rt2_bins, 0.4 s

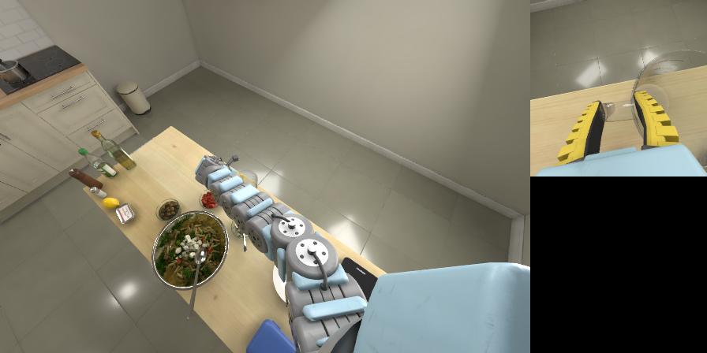R 537 -519 101, -21 -44 -87, -95 30 8, 48. Base. Camera 240 -64 969, 15 -49 -86, -96 -29 0

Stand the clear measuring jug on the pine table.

0 128 128 127 129 127 128 67 128 128 128
